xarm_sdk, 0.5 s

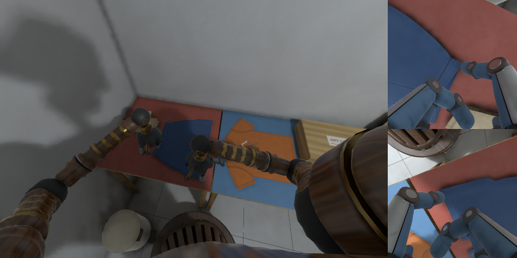R 403 -117 69, 0 0 -100, 100 -2 0, 46, tips 0 -33 179, -26 0 113, 0 32 179, -136 0 162. L 596 104 80, 0 0 -100, -64 77 0, 50, tips 0 35 179, -26 0 113, 0 -35 179, -139 0 161. Base. Camera 107 -18 891, 57 -14 -81, -24 -97 0
right.set_servo_cartesian([403.1, -117.2, 68.9, -179.9, -0.2, 89.0])
right.set_gripper_position(198)
right.move_thumb(0.0, -32.6, 179.0)
right.move_index(-25.9, 0.0, 113.2)
right.move_middle(0.0, 32.5, 178.7)
right.move_ring(-136.5, 0.0, 162.4)
left.set_servo_cartesian([596.4, 104.4, 79.6, -180.0, 0.1, -140.4])
left.set_gripper_position(219)
left.move_thumb(0.0, 34.9, 179.2)
left.move_index(-25.7, 0.0, 113.4)
left.move_middle(0.0, -35.1, 179.1)
left.move_ring(-138.7, 0.0, 161.4)
base.move(0.0, 0.0, 0.0)

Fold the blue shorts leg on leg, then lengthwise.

right.set_servo_cartesian([404.8, -115.3, 52.1, -179.7, -0.2, 89.6])
right.set_gripper_position(197)
right.move_thumb(0.0, -32.5, 179.0)
right.move_index(-25.3, 0.0, 113.5)
right.move_middle(0.0, 32.1, 178.6)
right.move_ring(-138.5, 0.0, 160.7)
left.set_servo_cartesian([600.3, 100.6, 58.2, -180.1, 0.0, -138.4])
left.move_thumb(0.0, 35.1, 179.3)
left.move_index(-25.8, 0.0, 114.3)
left.move_middle(0.0, -34.8, 179.0)
left.move_ring(-138.9, 0.0, 160.5)
base.move(-0.3, 0.0, 0.0)
